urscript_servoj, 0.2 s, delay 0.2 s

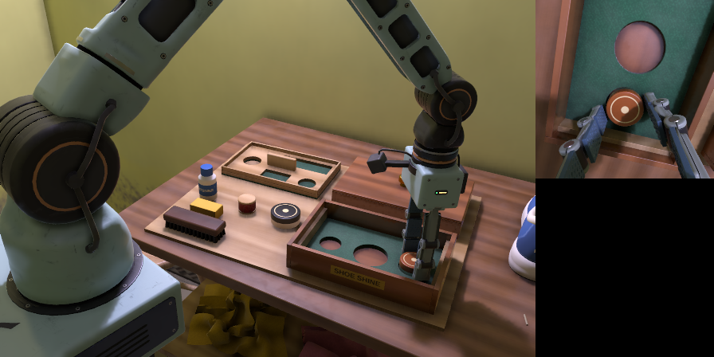R joints 6 45 -21 99 23 40 5, 506 -190 46, -1 -1 -100, 69 73 -1, 53. Torso joints 329. Base. Camera -156 -484 592, 62 60 -50, 69 -72 0
servoj([0.0997, 0.7908, -0.3694, 1.7275, 0.3957, 0.7003, 0.0799])
rq_move(158)
set_torso([0.329])
set_base([0.000, 0.000, 0.0000])

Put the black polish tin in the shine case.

servoj([0.0955, 0.7785, -0.3752, 1.7291, 0.3915, 0.7112, 0.0827])
rq_move(156)
